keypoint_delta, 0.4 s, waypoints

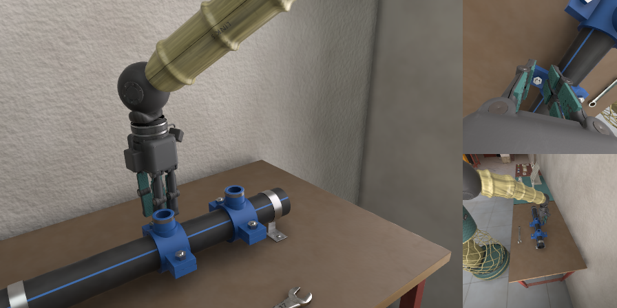R -152 345 600, 0 100 0, 70 0 -71, 27. Camera 453, -2 37 93, 100 4 0

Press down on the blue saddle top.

R511439489429483555518513498
